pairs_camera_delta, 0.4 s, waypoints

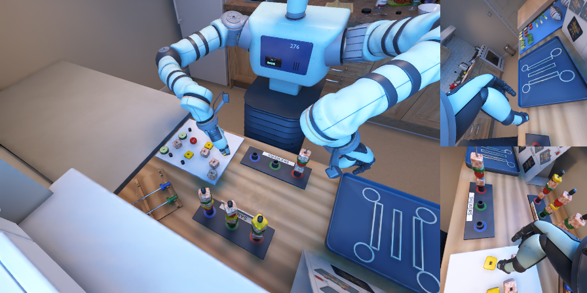R 15 -6 686, 19 20 96, 34 90 -26, 31, tips 13 9 104, 13 69 105, 5 36 62. L 300 62 484, 7 60 80, -100 8 3, 27, tips 13 -12 105, 12 -66 106, 6 -37 62. Base. Camera 634, -8 -63 -77

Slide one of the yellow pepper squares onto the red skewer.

R: position x=-120 y=-8 z=+37 rotation rx=-14.4 ry=-9.0 rz=-20.6 grip=+1 index index_x=+0 index_y=+1 index_z=+0 middle middle_x=+0 middle_y=+0 middle_z=+0 | L: position x=-1 y=-1 z=+0 thumb thumb_x=+0 thumb_y=+0 thumb_z=+0 index index_x=+0 index_y=+0 index_z=+0 middle middle_x=+0 middle_y=+0 middle_z=-1 | base forward=+0 left=+0 turn_left=+0.0
